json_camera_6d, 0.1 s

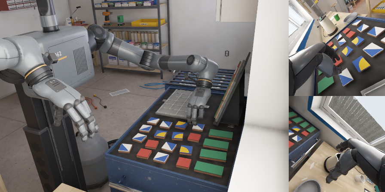R -180 77 638, 7 90 42, 89 13 -43, 96, tips 17 -13 122, 29 106 123, 6 107 125, -18 107 121. L 207 99 1029, 5 92 40, 46 -37 80, 23, tips 17 -27 123, 25 -66 124, 6 -67 124, -13 -40 63. Base. Camera 597, -7 -90 -42
{"right": {"position": [-0.180, 0.077, 0.638], "rotation": [0.444, -0.406, 0.798, 0.893, 0.134, -0.429], "gripper": 0.096, "thumb": [0.017, -0.013, 0.122], "index": [0.029, 0.106, 0.123], "middle": [0.006, 0.107, 0.125], "ring": [-0.018, 0.107, 0.121]}, "left": {"position": [0.207, 0.099, 1.029], "rotation": [-0.885, -0.144, 0.444, 0.464, -0.373, 0.804], "gripper": 0.023, "thumb": [0.017, -0.027, 0.123], "index": [0.025, -0.066, 0.124], "middle": [0.006, -0.067, 0.124], "ring": [-0.013, -0.040, 0.063]}, "base": [0.000, 0.000, 0.000]}

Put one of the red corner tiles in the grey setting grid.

{"right": {"position": [-0.180, 0.078, 0.637], "rotation": [0.445, -0.406, 0.798, 0.893, 0.134, -0.429], "gripper": 0.096, "thumb": [0.017, -0.013, 0.122], "index": [0.029, 0.106, 0.124], "middle": [0.006, 0.107, 0.125], "ring": [-0.018, 0.107, 0.121]}, "left": {"position": [0.207, 0.098, 1.028], "rotation": [-0.885, -0.151, 0.441, 0.464, -0.373, 0.804], "gripper": 0.026, "thumb": [0.017, -0.025, 0.123], "index": [0.025, -0.069, 0.124], "middle": [0.006, -0.068, 0.124], "ring": [-0.013, -0.040, 0.067]}, "base": [0.000, 0.000, -0.001]}
